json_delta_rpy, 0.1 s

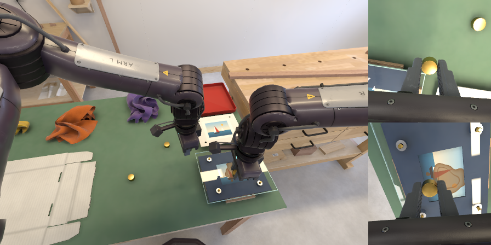R 366 -153 85, 0 -1 -100, 99 10 0, 21. L 446 8 84, 0 0 -100, 95 31 0, 22. Base. Head 2 50. Camera 134 2 601, 64 2 -77, 4 -100 0

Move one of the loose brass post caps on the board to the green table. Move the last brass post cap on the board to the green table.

{"right": {"position": {"x": 3.5, "y": 25.1, "z": 0.7}, "rotation": {"roll": -0.2, "pitch": 0.1, "yaw": -9.9}, "grip": 0.00}, "left": {"position": {"x": 4.2, "y": 25.2, "z": 1.2}, "rotation": {"roll": -0.1, "pitch": 0.0, "yaw": -11.3}, "grip": 0.00}}
